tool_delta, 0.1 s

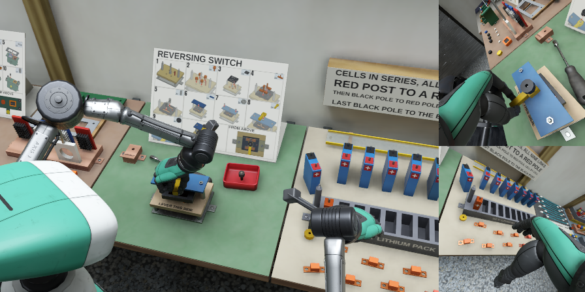R 218 858 585, 0 100 0, 68 0 73, 96, tips 15 -12 123, 21 106 124, 4 106 125, -13 107 122, -28 104 102. L -166 962 848, 0 100 0, 95 0 -31, 2, tips 15 -34 124, 16 -58 126, 7 -44 69, -9 -40 61, -21 -40 56. Base. Camera 1926, -4 69 72, 100 5 0

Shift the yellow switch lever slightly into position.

R500500500 L500499500500500500498t501488496i502513495m500500497r500500498l500500498 B500500500
